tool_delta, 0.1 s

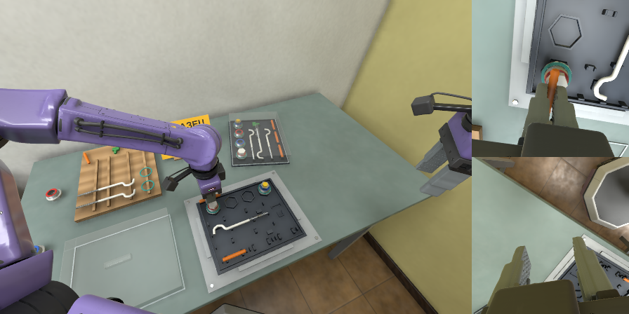R 377 323 237, 0 100 0, -41 0 -91, 50. L -75 508 306, -1 100 1, 38 1 -92, 9. Base. Camera 1433, 0 74 67, 100 0 0

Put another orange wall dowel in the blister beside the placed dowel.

R500500500500500500500 L549577500499501500491 B500500500
